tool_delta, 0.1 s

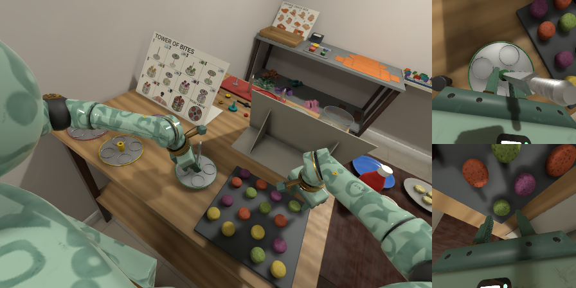R 365 545 335, 23 97 11, -41 0 91, 49. L 23 563 447, 47 87 16, 31 1 -95, 21. Base. Camera 605, 11 70 71, 99 -16 0

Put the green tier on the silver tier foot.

R500500501 L499500502500500500519 B500500500
